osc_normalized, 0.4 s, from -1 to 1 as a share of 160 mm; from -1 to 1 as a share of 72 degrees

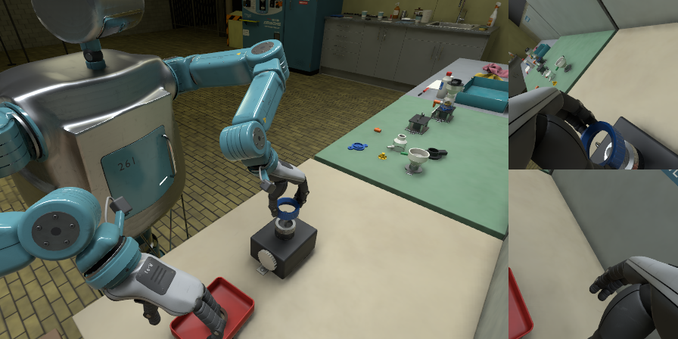R 486 -264 1031, 1 0 -100, 96 26 1, 76, tips 15 1 125, 22 92 126, 4 92 125. L 505 79 999, 0 0 -100, -50 -87 0, 50, tips 15 -14 125, 21 -79 125, 4 -78 125. Base. Camera 682 -417 1450, -39 73 -55, 88 47 0

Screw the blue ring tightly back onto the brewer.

[0.001, -0.002, 0.001, 0.001, 0.006, -0.004, -0.58, 0.000, 0.000, 0.000, 0.000, 0.000, 0.000, 0.000, 0.000, 0.000, -0.003, 0.005, -0.065, 0.000, 0.000, 0.000, 0.27, 0.000, 0.000, 0.000, 0.000, 0.000, 0.000, 0.000, 0.000, 0.000, 0.000, 0.000, 0.000]
